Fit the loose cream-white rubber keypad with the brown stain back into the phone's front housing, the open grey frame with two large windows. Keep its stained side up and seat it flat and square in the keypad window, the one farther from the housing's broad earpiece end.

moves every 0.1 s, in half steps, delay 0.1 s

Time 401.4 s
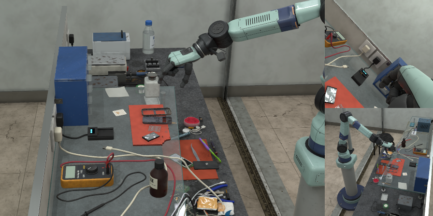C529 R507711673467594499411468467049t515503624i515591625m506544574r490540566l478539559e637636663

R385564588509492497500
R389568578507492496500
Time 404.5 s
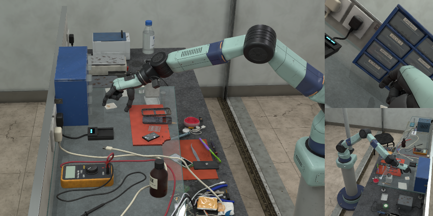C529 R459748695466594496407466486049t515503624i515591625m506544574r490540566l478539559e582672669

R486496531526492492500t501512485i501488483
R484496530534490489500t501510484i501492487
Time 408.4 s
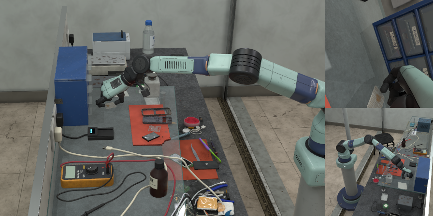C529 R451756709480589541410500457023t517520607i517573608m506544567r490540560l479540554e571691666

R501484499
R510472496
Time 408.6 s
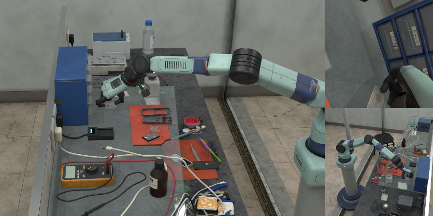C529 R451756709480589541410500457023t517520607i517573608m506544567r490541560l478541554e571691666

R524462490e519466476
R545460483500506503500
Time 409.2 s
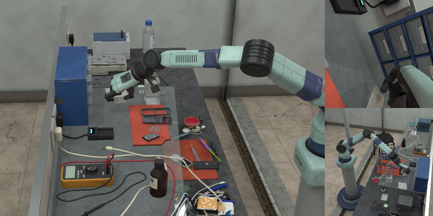C529 R462747705480589542407497464023t517520607i517573608m506544567r490541559l478541553e579679657

R592492465497526506500e568446427
R588496467497526506500e564456428
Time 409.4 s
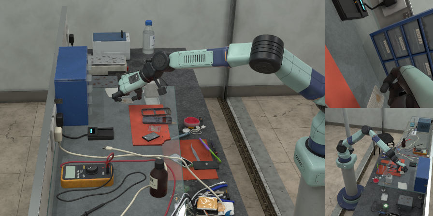C529 R470746702481588543405494471023t517520607i517573608m506544567r490541559l478541553e585673651

R585500470497524506500e561466434
R574502472499522507500
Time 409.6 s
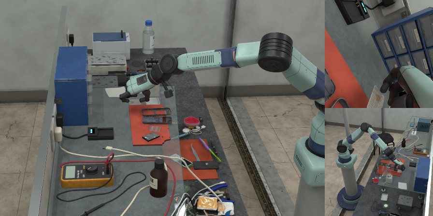C529 R477746699483589543403492478023t517520607i517573608m506544567r490541559l478541553e590669645

R564506476499518504500
R548508481500512503500
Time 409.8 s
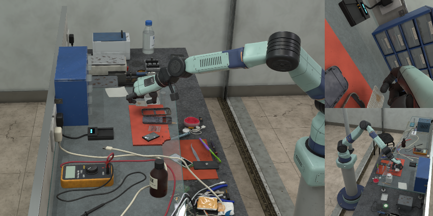C529 R484746697483589543402490484023t517520607i517573608m506544567r490541559l478541553e595666640

R535510488
R520508492
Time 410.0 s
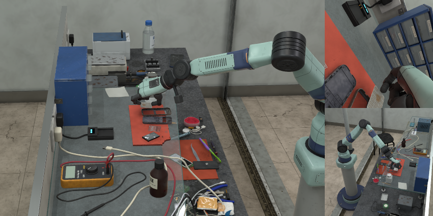C529 R488747695484588544401489487023t517520607i517573608m506544567r490541559l478541553e598664637

hold
hold
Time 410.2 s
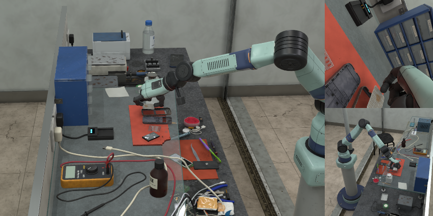C529 R489748695484588544401489488023t517520607i517573608m506544567r490541559l478541553e600663637

hold
R501514499
R503526500499502499500
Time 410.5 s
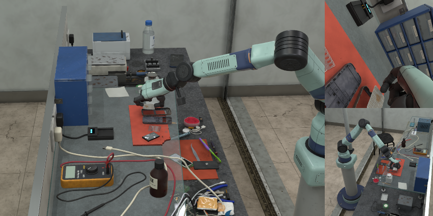C529 R489748695484588544401489488023t517520607i517573608m506544567r490541559l478541553e600663637

R503532500
R501528501
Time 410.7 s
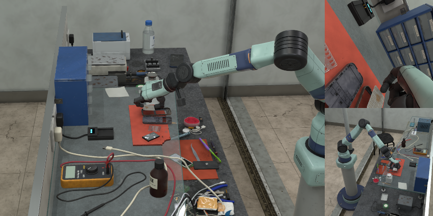C529 R490750694485589544401489488023t517520607i517573608m506544567r490541559l478541553e600664637

R500518500
hold
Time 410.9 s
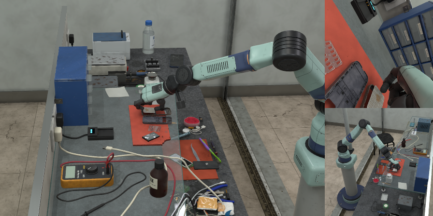C529 R490752695485589544401489488023t517520607i517573608m506544567r490541559l478541553e599664637

hold
hold
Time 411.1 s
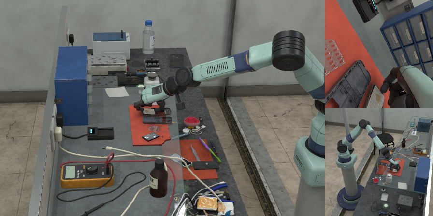C529 R490753695485589544401489488023t517520607i517573608m506544567r490541559l478541553e598664638

Ri500497499
Rt500501500i500499500
Rt500499500i500501500
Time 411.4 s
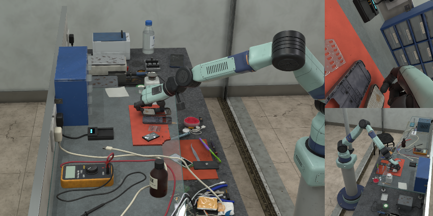C529 R490753695485589544401489489023t517520607i517573608m506544567r490541559l478541553e598664638

Rt499497500i500503500
Rt499496500i500504500
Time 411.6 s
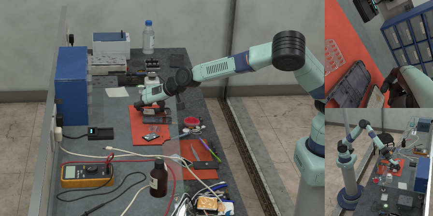C529 R490753695485589544401489489023t517520607i517573608m506544567r490541559l478541553e598664638

Rt500498500m500500503r500500502l500499502
Rm500500505r500498503l500499504
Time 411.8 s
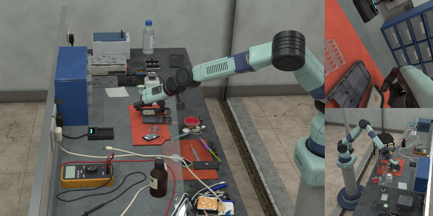C529 R490753695485589544401489489027t516518607i517575608m506544567r490541559l478541553e598664638

Rm500500506r500498503
Rr500499503l501499504
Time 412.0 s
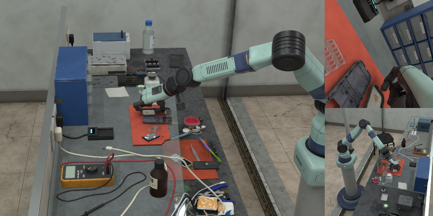C529 R490753695485589544401489489028t516517607i517576608m506544569r490540561l478540555e598664638

Rm500500503
Rr500500502
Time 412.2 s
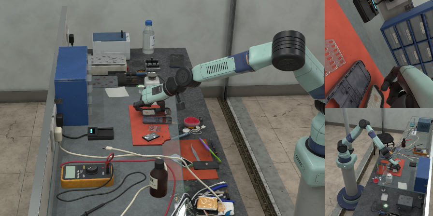C529 R490753695485589544401489489028t516517607i517577608m506544573r490539563l479539558e598664638

Rr500501502l500500501
hold
R503492500499500501500
R507480499496498501500
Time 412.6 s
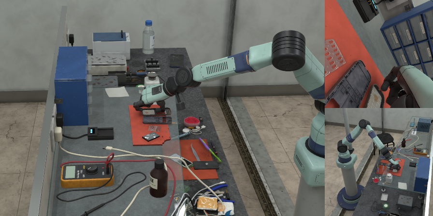C529 R490753695485589544401489488028t516517607i517577608m506544574r490540566l479539560e598664638

R514470500487496504500e524462536
R517470500477494505500e529442572
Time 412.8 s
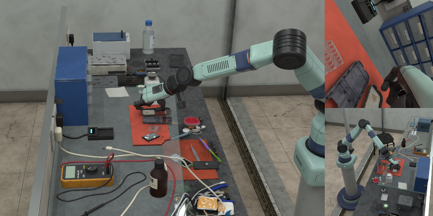C529 R490751694485589542401489488028t516517607i517577608m506544574r490540566l479539560e599663639

R520474503469494508500e532434603
R518474502462492510500e532436618
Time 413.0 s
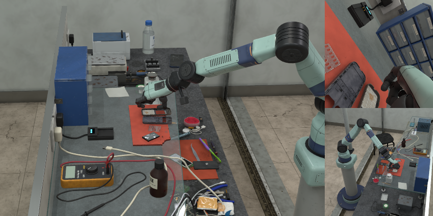C529 R492749694482592536402486487028t516517607i517577608m506544574r490540566l479539560e601659643

R521474502460492511500
R521474502459490510500
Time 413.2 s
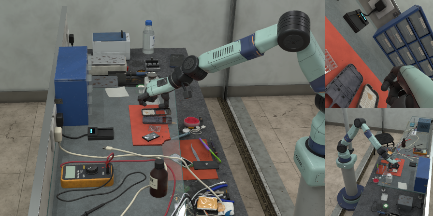C529 R493747694479594526402482487028t516517607i517577608m506544574r490540566l479539560e604653652

R523478500459490510500
R523480500459490510500
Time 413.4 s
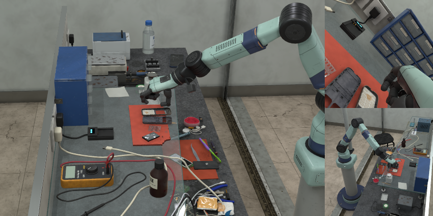C529 R495745694476596514403478487028t516517607i517577608m506544574r490540566l479539560e607650661

R517484500467494510500
R510488501480496506500
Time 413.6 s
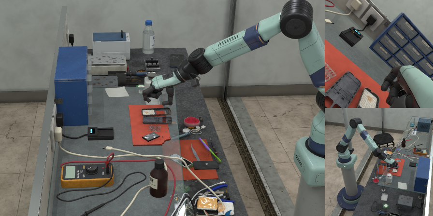C529 R497744693473596503404474487028t516517607i517577608m506544574r490540566l479539560e608648666

hold
hold
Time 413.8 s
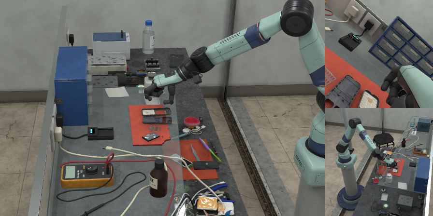C529 R497743693471596497405471487028t516517607i517577608m506544574r490540566l479539560e609647669

hold
Ri499500500
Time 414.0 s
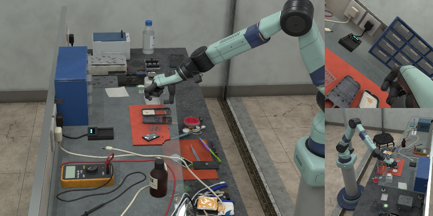C529 R497743693471596497405471487028t516517607i517577608m506544574r490540566l479539560e609647669

Rt514507503i499507502m500500505r500500501
Rt538526501i501526508m499511532r499500517l500499506
Rt550546490i505551500m497554551r496527549l496508530
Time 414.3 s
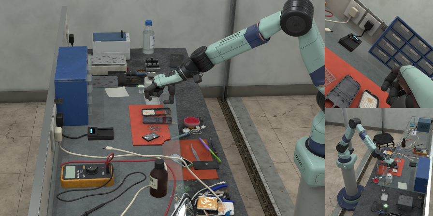C529 R497743693471596497405471487027t519518608i516578609m506543575r490540566l479539560e609647669

Rt539560475i509552490m498597529r493579547l487541544
Rt509561467m500598494r493598516l480577523
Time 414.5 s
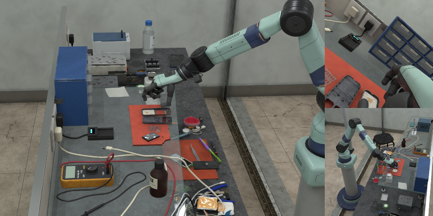C529 R497743693471596497405471488026t553539609i517604616m505555608r490540587l480539569e609647669

Rt493544472i506515490r496575487l482571499
Rt486524484i503506495m501512492l494539487
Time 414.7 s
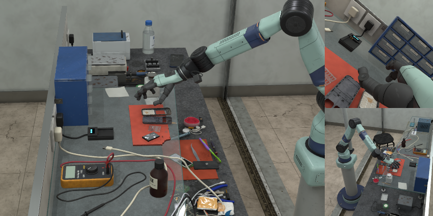C529 R497743693471596497405471487039t573579589i523635605m504632619r484609620l465576606e609647669

Rt491506498i498495506m500493505r500509492l500513490
Rt494487511i491464524m499453521r501481511l502498501
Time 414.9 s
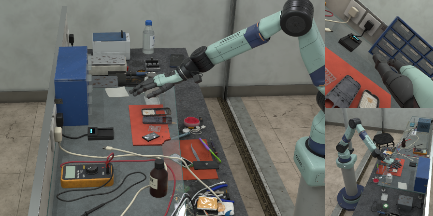C529 R497743693471596497405471487029t563600574i526640601m505650605r483639604l459615593e609647669

Rt488471515i490430527m500412500r504429513l507462513
Rt477459509i495424516m501411468r507404480l515427496
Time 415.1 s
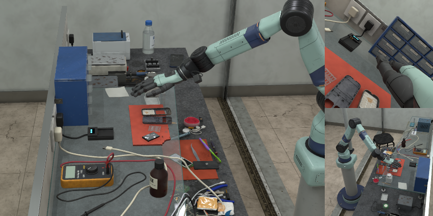C529 R497743693471596497405471487018t558599578i522630610m504635616r483637605l460617591e609647669

Rt468456496i500443502m502443453r506426454l515430468
Rt476471494r504469453l506460457
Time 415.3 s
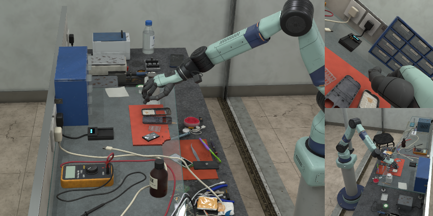C529 R498743693471596497405471487000t547577588i516577629m504562611r486571615l472578603e609647669

Rt486484496i501489497l504490472
Rt493495498i500496499m501499494r500500492l504500491
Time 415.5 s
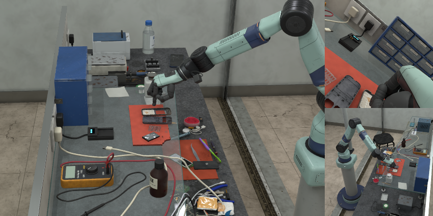C529 R498743693471596497405471487000t529551583i517554626m506545581r490540574l474538570e609647669

R500502500t497498498i500497499l501501497
R501514499t498498499m500500497
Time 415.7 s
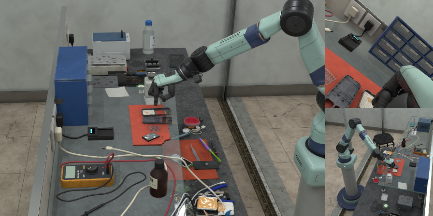C529 R497743693471596497405471487000t523546582i517550625m506544578r490540568l477538561e609647669

R501526499499500501500t499499499
R501536499m500500499
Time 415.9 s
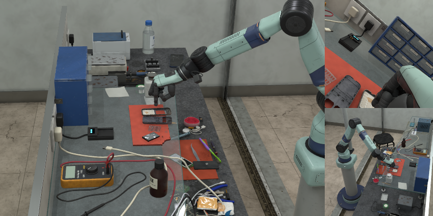C529 R497743693471596497405471487000t522545581i517548625m506544575r490540567l477539560e609647669

R500538500
R500532500
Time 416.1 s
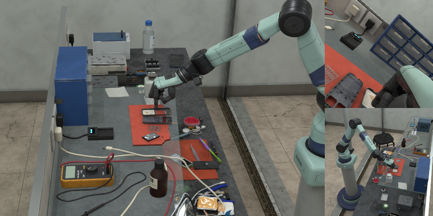C529 R498746693471596496405471488000t521544581i517548625m506544575r490540567l477539560e608648670

R499524501
R499514501
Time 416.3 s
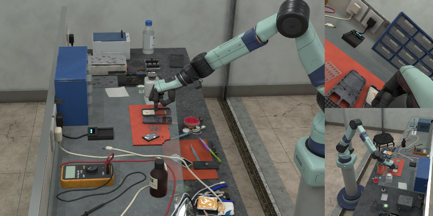C529 R498749693471596496405471488000t521544581i517548625m506544574r490540567l477539560e606649670

hold
R497502503
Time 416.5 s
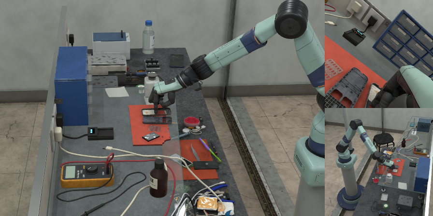C529 R498751693471596496405471488000t521544581i517548625m506544574r490540567l477539560e605650670

hold
R497500503
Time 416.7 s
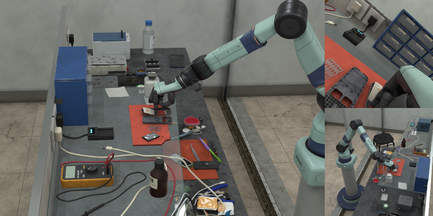C529 R497751693471596496405470488000t521544581i517548625m506544574r490540567l477539560e605650670

hold
hold
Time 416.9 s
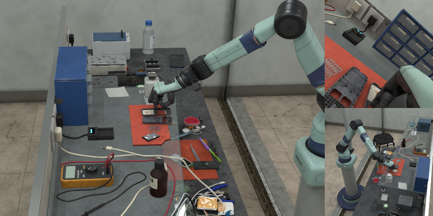C529 R497751693471596496405470488000t521544581i517548625m506544574r490540567l477539560e605650670

Ri500499500
hold
hold
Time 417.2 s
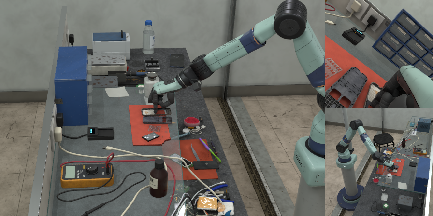C529 R497751693471596496405470488000t521544581i517548625m506544574r490540567l477539560e605650670

hold
R500496500i500501500
R500490500
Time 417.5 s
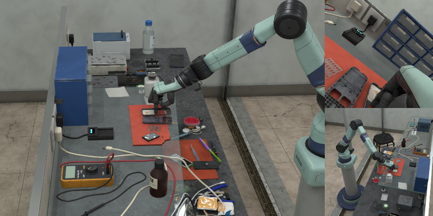C529 R497751693471596496405470488000t521544580i517547624m506544574r490540567l477539560e605650670

R490488501
R477488503
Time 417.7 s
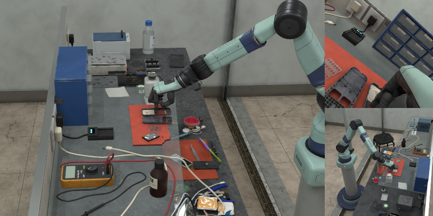C529 R497750693471596496405471488000t521544580i518546624m506544574r490540567l477539560e605650670

R466496503i500502501
R465504504
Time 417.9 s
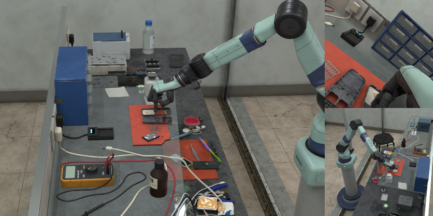C529 R496749693471596496405470488000t521544580i518546624m506544574r490540567l477539560e605650670

R473510501
R483512503
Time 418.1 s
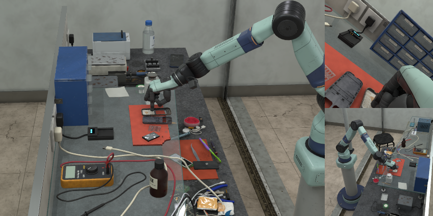C529 R493749694471596496405471488000t521544580i518547624m506544574r490540567l477539560e603651670

hold
R497506500
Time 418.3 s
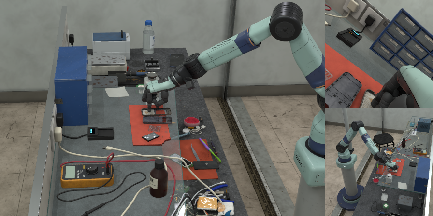C529 R491750694471596496405471488000t521544580i518548625m506544574r490540567l477539560e601652671

hold
hold
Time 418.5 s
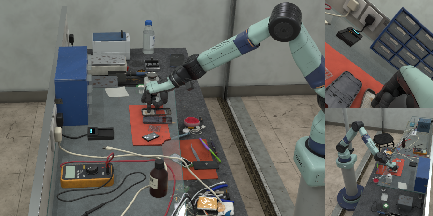C529 R491751694471596496405471488000t521544580i518548625m506544574r490540567l477539560e601653671

R503478500e509494492
R506456500
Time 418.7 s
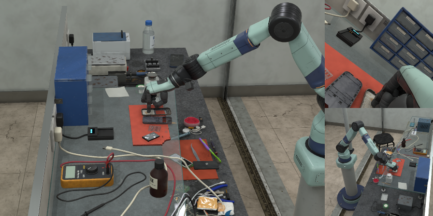C529 R491751694471596496405470488000t521544580i518548625m506544574r490540567l477539560e601653671

R517428497504500501500
R530416496507500501500
